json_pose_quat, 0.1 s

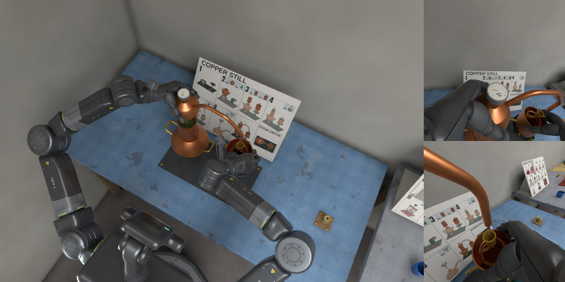R 601 -61 222, 53 38 -76, 50 -86 -8, 86, tips 15 -4 125, 21 96 125, 3 96 125, -13 95 122, -28 91 108. L 603 136 363, 3 -71 -70, -99 -11 7, 83, tips 14 4 125, 21 -94 125, 4 -93 126, -12 -90 121, -27 -89 109. Base. Camera 146 -206 1294, 38 21 -90, 49 -87 0
{"right": {"position": [0.601, -0.061, 0.222], "rotation": [0.124, -0.910, -0.232, -0.321], "gripper": 0.086, "thumb": [0.015, -0.004, 0.125], "index": [0.021, 0.096, 0.125], "middle": [0.003, 0.096, 0.125], "ring": [-0.013, 0.095, 0.122], "little": [-0.028, 0.091, 0.108]}, "left": {"position": [0.603, 0.136, 0.363], "rotation": [0.282, 0.695, -0.605, 0.267], "gripper": 0.083, "thumb": [0.014, 0.004, 0.125], "index": [0.021, -0.094, 0.125], "middle": [0.004, -0.093, 0.126], "ring": [-0.012, -0.090, 0.121], "little": [-0.027, -0.089, 0.109]}, "base": [0.000, 0.000, 0.000]}

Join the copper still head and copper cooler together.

{"right": {"position": [0.600, -0.061, 0.240], "rotation": [0.146, -0.891, -0.295, -0.311], "gripper": 0.070, "thumb": [0.016, 0.035, 0.126], "index": [0.020, 0.070, 0.125], "middle": [0.004, 0.078, 0.124], "ring": [-0.012, 0.086, 0.122], "little": [-0.028, 0.091, 0.109]}, "left": {"position": [0.601, 0.136, 0.364], "gripper": 0.068, "thumb": [0.015, -0.037, 0.125], "index": [0.019, -0.067, 0.124], "middle": [0.007, -0.078, 0.124], "ring": [-0.013, -0.086, 0.122]}}
